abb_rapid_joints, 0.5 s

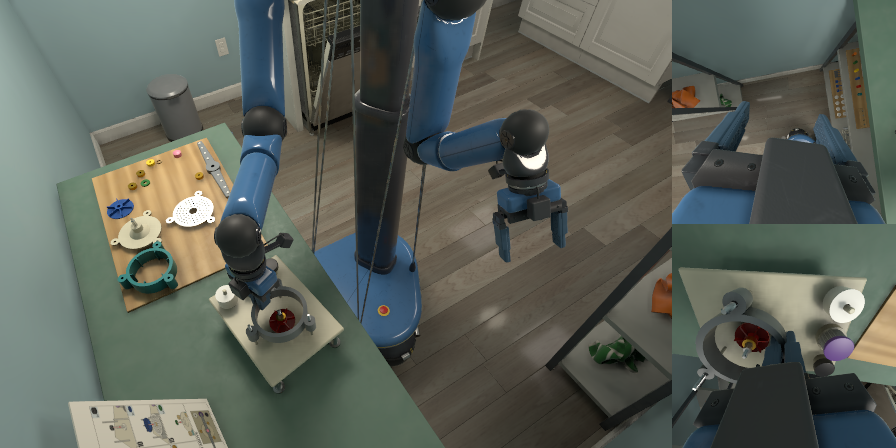R joints -30 32 68 0 -100 35, 555 54 133, 0 0 -100, -10 -99 0, 9. L joints 58 -9 145 0 -109 -18, 254 497 267, 24 40 -88, 66 -73 -15, 94. Torso joints 839. Base. Camera 838 447 930, -52 -35 -78, -52 86 -4
T_ROB_R: MoveAbsJ [-29.6,32.5,67.6,0.0,-100.0,35.5], vmax, fine, tool0;
T_ROB_R: g_MoveTo 8.7;
T_ROB_L: MoveAbsJ [58.1,-8.8,145.4,-0.2,-108.7,-18.1], vmax, fine, tool0;
T_ROB_L: g_MoveTo 94.0;
Set_torso [839.1];
Set_base [0.0,0.0,0.0];

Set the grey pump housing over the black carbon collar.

T_ROB_R: MoveAbsJ [-29.5,32.3,65.8,0.1,-97.9,35.4], vmax, fine, tool0;
T_ROB_R: g_MoveTo 0.0;
Set_base [-0.1,-0.1,0.0];
